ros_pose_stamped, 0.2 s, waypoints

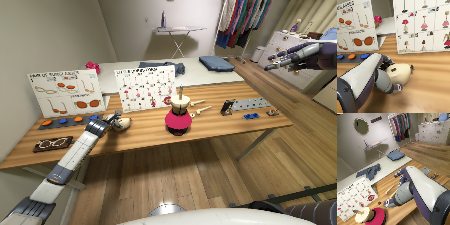R 459 -401 462, 58 58 -57, 71 -71 0, 57, tips 15 -2 125, 15 96 126, 6 44 74, -10 40 66, -21 39 60. L 619 228 46, 27 -34 -90, -88 -46 -9, 61, tips 16 -9 125, 21 -84 126, 4 -87 126, -13 -84 122, -28 -88 110. Base. Head -8 46. Camera 130 -11 613, 69 -10 -72, -14 -99 0
right_pose: {position: {x: 0.4586, y: -0.4015, z: 0.4618}, orientation: {x: -0.819, y: -0.340, z: -0.427, w: 0.178}}
right_gripper: {position: 0.0571}
right_thumb: {thumb_x: 0.0148, thumb_y: -0.0025, thumb_z: 0.1246}
right_index: {index_x: 0.0154, index_y: 0.0956, index_z: 0.1257}
right_middle: {middle_x: 0.0061, middle_y: 0.0437, middle_z: 0.0743}
right_ring: {ring_x: -0.0097, ring_y: 0.0400, ring_z: 0.0661}
right_little: {little_x: -0.0212, little_y: 0.0393, little_z: 0.0597}
left_pose: {position: {x: 0.6195, y: 0.2277, z: 0.0462}, orientation: {x: 0.830, y: -0.512, z: 0.208, w: 0.074}}
left_gripper: {position: 0.0613}
left_thumb: {thumb_x: 0.0158, thumb_y: -0.0092, thumb_z: 0.1246}
left_index: {index_x: 0.0211, index_y: -0.0843, index_z: 0.1256}
left_middle: {middle_x: 0.0037, middle_y: -0.0866, middle_z: 0.1255}
left_ring: {ring_x: -0.0128, ring_y: -0.0841, ring_z: 0.1220}
left_little: {little_x: -0.0276, little_y: -0.0877, little_z: 0.1097}
base: {forward: 0.0000, left: 0.0000, turn_left: 0.000}
head: {pan: -0.141, tilt: 0.799}

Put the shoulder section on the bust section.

right_pose: {position: {x: 0.4585, y: -0.4016, z: 0.4617}, orientation: {x: -0.819, y: -0.340, z: -0.427, w: 0.178}}
right_gripper: {position: 0.0577}
right_middle: {middle_x: 0.0061, middle_y: 0.0437, middle_z: 0.0744}
right_ring: {ring_x: -0.0097, ring_y: 0.0400, ring_z: 0.0662}
right_little: {little_x: -0.0211, little_y: 0.0393, little_z: 0.0597}
left_pose: {position: {x: 0.6008, y: 0.2249, z: 0.0486}, orientation: {x: 0.870, y: -0.442, z: 0.211, w: 0.058}}
left_gripper: {position: 0.0475}
left_thumb: {thumb_x: 0.0164, thumb_y: -0.0386, thumb_z: 0.1198}
left_index: {index_x: 0.0208, index_y: -0.0676, index_z: 0.1241}
left_middle: {middle_x: 0.0040, middle_y: -0.0765, middle_z: 0.1242}
left_ring: {ring_x: -0.0125, ring_y: -0.0798, ring_z: 0.1218}
left_little: {little_x: -0.0277, little_y: -0.0888, little_z: 0.1097}
base: {forward: 0.0000, left: -0.0001, turn_left: 0.000}
